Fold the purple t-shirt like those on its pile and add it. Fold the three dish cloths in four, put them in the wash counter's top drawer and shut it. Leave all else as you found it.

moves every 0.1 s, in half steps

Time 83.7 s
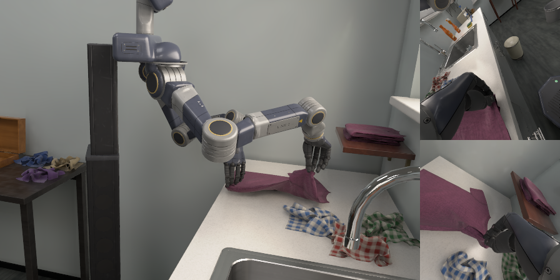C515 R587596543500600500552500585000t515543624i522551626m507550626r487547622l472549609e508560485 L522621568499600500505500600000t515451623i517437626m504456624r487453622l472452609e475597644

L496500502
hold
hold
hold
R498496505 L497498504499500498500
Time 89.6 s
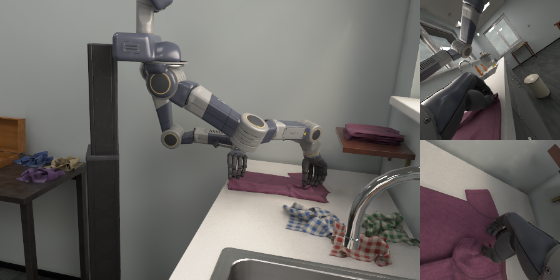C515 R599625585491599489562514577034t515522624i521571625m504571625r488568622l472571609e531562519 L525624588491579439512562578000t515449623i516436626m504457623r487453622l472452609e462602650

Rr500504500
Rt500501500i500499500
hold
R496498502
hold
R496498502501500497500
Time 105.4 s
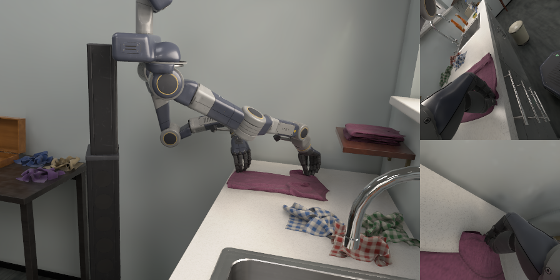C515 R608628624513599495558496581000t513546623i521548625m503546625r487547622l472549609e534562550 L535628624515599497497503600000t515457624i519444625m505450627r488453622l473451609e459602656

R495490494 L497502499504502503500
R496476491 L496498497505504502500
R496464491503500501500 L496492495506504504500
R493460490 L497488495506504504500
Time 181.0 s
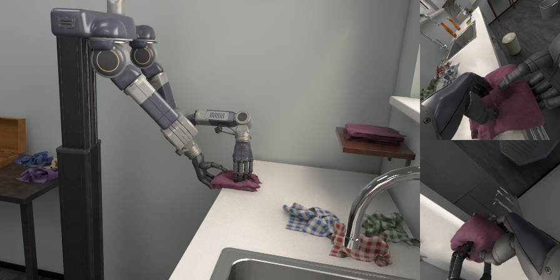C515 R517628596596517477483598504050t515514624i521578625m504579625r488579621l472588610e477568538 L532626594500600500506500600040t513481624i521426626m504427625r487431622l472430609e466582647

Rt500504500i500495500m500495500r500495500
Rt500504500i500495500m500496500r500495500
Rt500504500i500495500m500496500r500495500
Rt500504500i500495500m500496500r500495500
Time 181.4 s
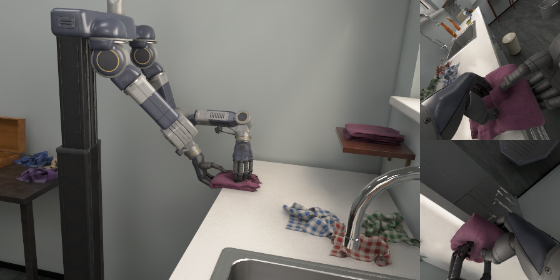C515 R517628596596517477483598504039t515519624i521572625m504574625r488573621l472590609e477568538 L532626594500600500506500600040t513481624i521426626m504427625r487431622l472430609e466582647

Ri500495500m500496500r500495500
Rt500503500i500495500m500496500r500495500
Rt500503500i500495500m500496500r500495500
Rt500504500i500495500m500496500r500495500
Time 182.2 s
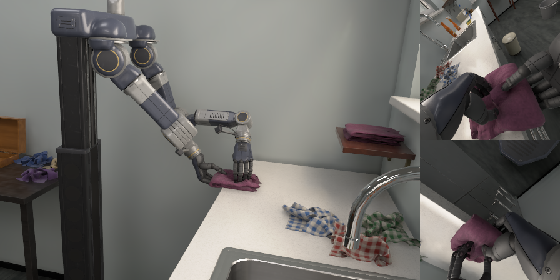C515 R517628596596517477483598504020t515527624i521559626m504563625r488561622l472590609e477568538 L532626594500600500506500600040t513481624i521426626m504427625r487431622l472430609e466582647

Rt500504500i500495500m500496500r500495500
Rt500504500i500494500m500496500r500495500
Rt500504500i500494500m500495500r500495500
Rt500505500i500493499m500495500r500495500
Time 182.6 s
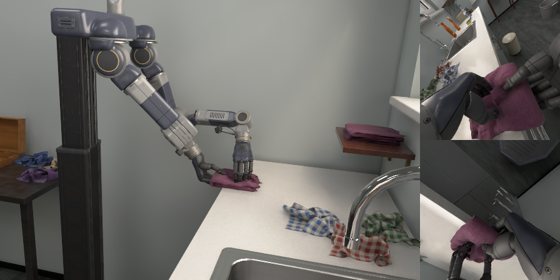C515 R517628596596517477483598504011t515530625i521554626m504558625r488555622l472590609e477568538 L532626594500600500506500600040t513481624i521426626m504427625r487431622l472430609e466582647

Rt500506500i500493498m500495500r500494500
Rt500507499i500494498m500495500r500494500
Rt500503499m500495500
Ri500498500m500494500r500497499
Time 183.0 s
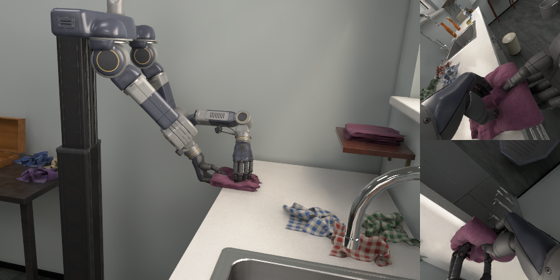C515 R517628596596517477483598504007t515530626i522552626m504553626r487549622l472590609e477568538 L532626594500600500506500600040t513481624i521426626m504427625r487431622l472430609e466582647

Rm500493499
Rt500510497i499495498m500498498
Rt502526491i498487495m501495496l501499500
Rt504540483i497481491m501491494
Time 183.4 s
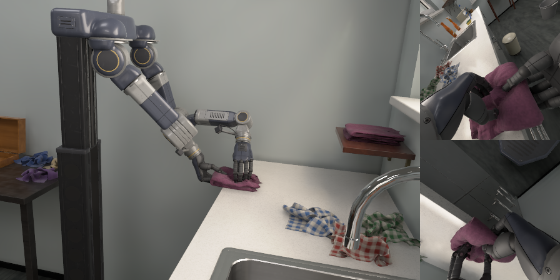C515 R517628596596517477483598504005t515530625i521549625m504551625r487547622l472590609e477568538 L532626594500600500506500600040t513481624i521426626m504427625r487431622l472430609e466582647

Rt506544478i498478489m501489494l500498501
Rl500497501
Ri497477488m501488493
Rt505542478l500499500
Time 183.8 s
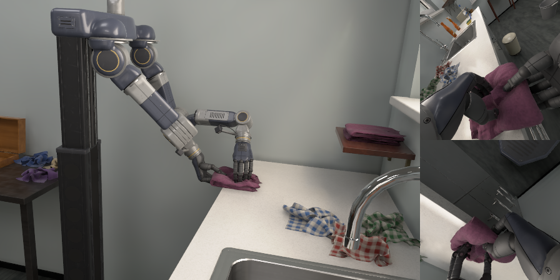C515 R517628596596517477483598504004t515533625i521551626m505551626r487548622l472587610e477568538 L532626594500600500506500600040t513481624i521426626m504427625r487431622l472430609e466582647

Rt505542478i498476488
hold
Rl500499500
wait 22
L496498500t502501501i501500500m500499501r500498500l500498500
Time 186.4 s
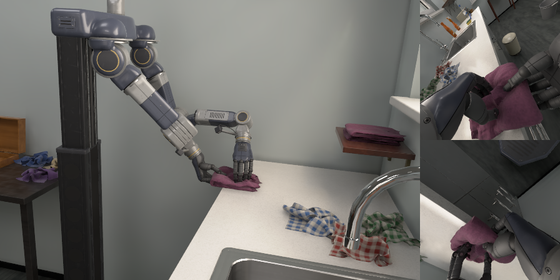C515 R517628596596517477483598504004t516533625i521552626m507552626r487548622l472586610e477568538 L532626594500600500506500600040t513481624i521426626m504427625r487431622l472430609e466582647

L496488500t502508501i500492500m500491501r500489501l500489501
L498472501500498500500t501516501i500484500m500483500r500481501l500480499
L501456502500494500500t501517500i500483500m500483500r500478500l500480497
L503448505500490500500t500512499m500489499l501489498
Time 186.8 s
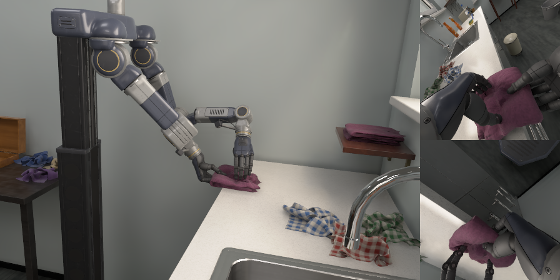C515 R517628596596517477483598504004t516533625i521552626m507552626r487548622l472586610e477568538 L532619594500600500503500600073t515497625i521409626m504409626r487410622l472409608e466582647

L504446509500486500500t500505499l501496499
L512452525500480500500l500499500
L519460544500474500500l500498499
L523466560500470500500
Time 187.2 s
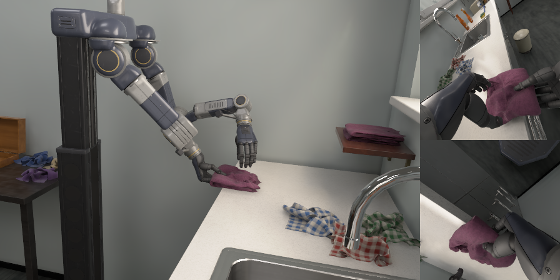C515 R517628596596517477483598504004t516533625i521552626m507552626r487548622l472586610e477568538 L536610601500600500486500599078t515500624i521407626m504407625r487406622l473407608e466582648

L524470568500470500500
L524476568501472502500
L524480562501470502500
L520484550500470500500
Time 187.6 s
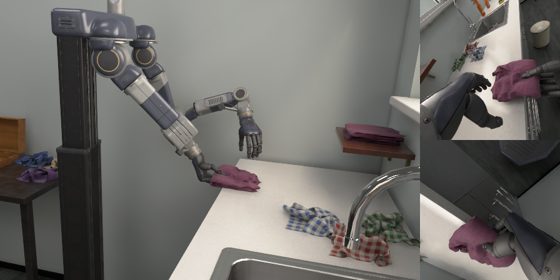C515 R517628596596517477483598504004t516533625i521552626m507552626r487548622l472586610e477568538 L541605616499600500464500593078t515500624i521407626m504407625r487406622l473407608e465582651

R499498498 L515490539502472499500
L511492532502472499500
L511492532500470500500
L510494530500470500500
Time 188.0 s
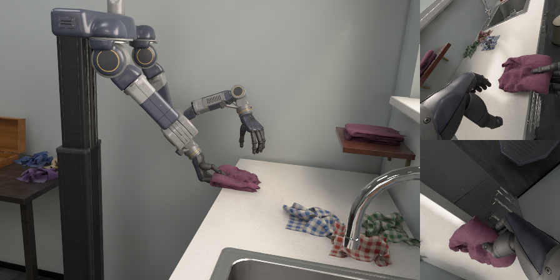C515 R517628596596517477483598504004t516533625i521552626m507552626r487548622l472586610e478568538 L544603624499600500444500583078t515500624i521407626m504407625r487406622l473407608e464583652

L511494526502470499500
L510494524502472499500
L508494521500472500500
L505496515500476500500
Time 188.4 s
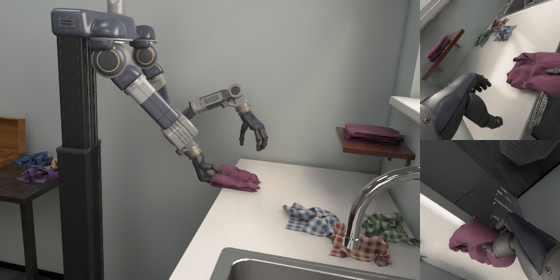C515 R517628596596517477483598504004t516533625i521552626m507552626r487548622l472586610e478568538 L547602629499600500428500569078t515500624i521407626m504407625r487406622l473407608e462584652

L503498510500482500500
L500498504500488500500
L498498501502492499500
hold
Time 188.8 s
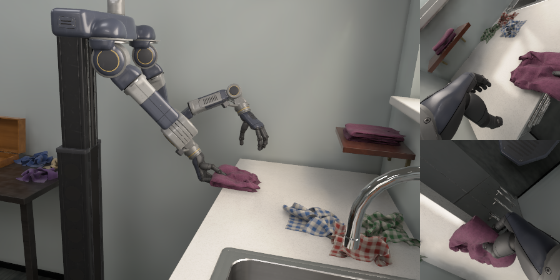C515 R517628596596517477483598504004t516533625i521552626m507552626r487548622l472586610e478568538 L547602630500600500422500563078t515500624i521407626m504407625r487406622l473407608e460584652

L497500499
L497500499500500500500
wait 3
R497498499500502500500
R497496499501502502500
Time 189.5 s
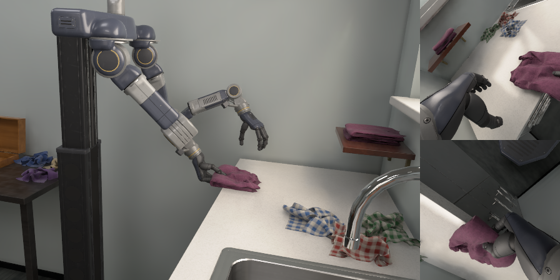C515 R517628596596517477483598504004t516533625i521552626m507552626r487548622l472586610e478568538 L547602630499600500422499563078t515500624i521407626m504407625r487406622l473407608e460584652

R499494498502500504500
R499492498502500504500
R499490498501500506500
R499486498502500508500
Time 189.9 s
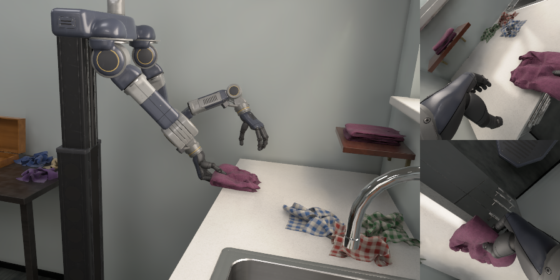C515 R517626596595521477480598505004t516533625i521552626m507552626r487548622l472586610e478568537 L547602630499600500422499563078t515500624i521407626m504407625r487406622l473407608e460584652

R501484497503500510500
R500482496503500512500
R502478495503500514500
R502476495503500516500
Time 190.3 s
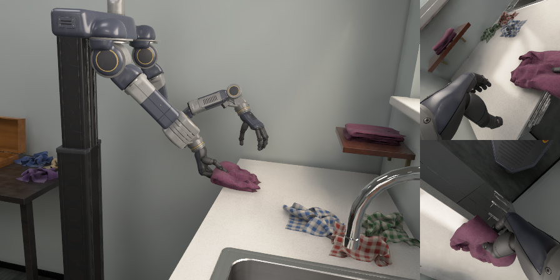C515 R518623595593530478471595507004t516533625i521552626m507552626r487548622l472586610e479566534 L547602630499600500422499563078t515500624i521407626m504407625r487406622l473407608e460584652

R501474493504502518500e512484483
R501472493504502518500
R505468491505502520500
R504464489506502522500
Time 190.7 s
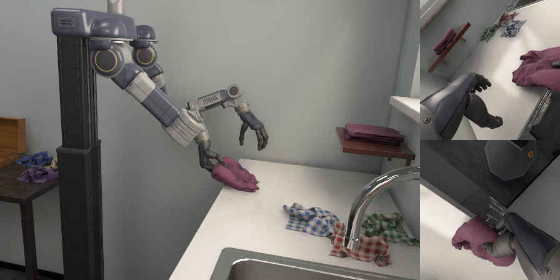C515 R518618594587544478457590511004t516534625i521552626m507552626r487548622l472586610e481563531 L547602630499600500422499563078t515500624i521407626m504407625r487406622l473407608e460584652

R505460484507506523500
R506456481508510525500
R509452478511510526500
R509450473511510526500
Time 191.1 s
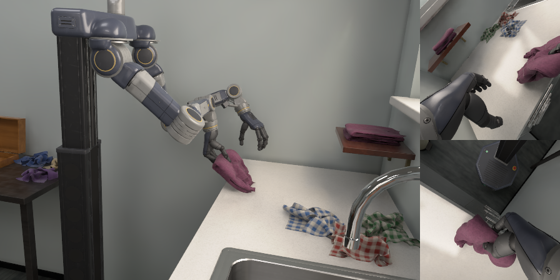C515 R520609590576561477442579519003t516534624i521552626m507552626r487548622l472586610e483560526 L547602630499600500422499563078t515500624i521407626m504407625r487406622l473407608e460584652

R512450470509512527500
R510454471509512527500
R509460473509512527500
R508468476509512527500
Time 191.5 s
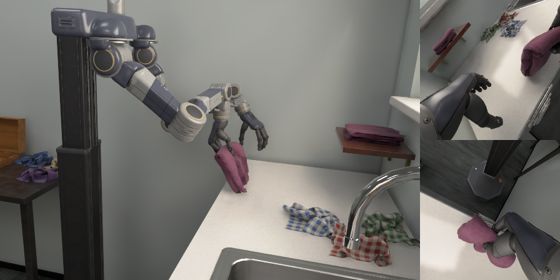C515 R522600584559577476429564530003t516534624i521552626m507553626r487548622l472586610e484557523 L547602630499600500422499563078t515500624i521407626m504407625r487406622l473407608e460584652

R508476480511516522500
R507482483512524514500
R505484484510528511500
R504486485510526511500
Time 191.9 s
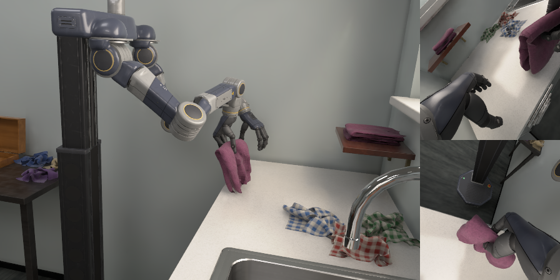C515 R523596580544586475428551546003t515534624i521552626m508553626r487548622l472586610e484557521 L547602630499600500422499563078t515500624i521407626m504407625r487406622l473407608e460584652

R504488485512526510500
R504488485512528510500
R503490488512528512500
R505490487511526513500
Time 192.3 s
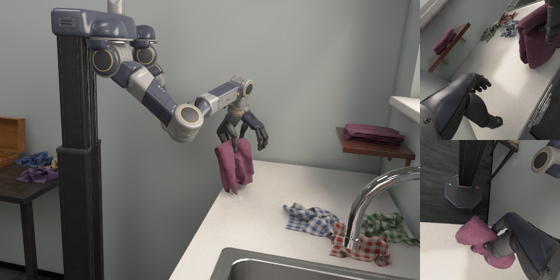C515 R524593577531592475435540565003t515535624i521552626m508553626r487548622l472586610e483558519 L547602630499600500422499563078t515500624i521407626m504407625r487406622l473407608e460584652

R505490488510526511500e497500490
R504492489512526510500e497500488
R504492489512528512500
R504492489512528512500
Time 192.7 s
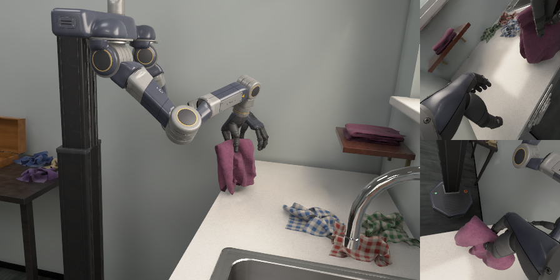C515 R525592575518596478447529580003t515535624i521552626m508553626r487548622l472586610e481559517 L547602630499600500422499563078t515500624i521407626m504407625r487406622l473407608e460584652

R505494491511526508500
R505494491510526506500
R503494492509528505500
R504494494508530503500
